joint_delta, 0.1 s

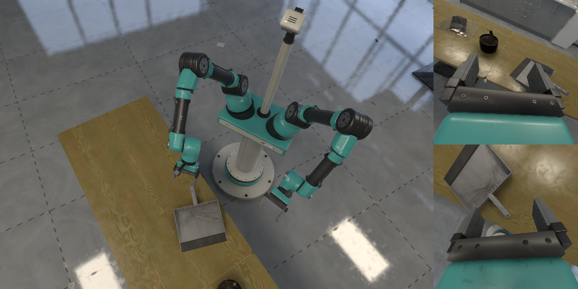R joints -4 34 97 142 -24 20, 679 -138 237, 49 9 -87, 18 -98 0, 94. L joints 19 25 123 147 48 0, 630 290 280, 97 -17 -19, -16 -99 5, 94. Camera 1162 210 1583, -47 -20 -86, -49 87 7

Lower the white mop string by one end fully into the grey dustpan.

done
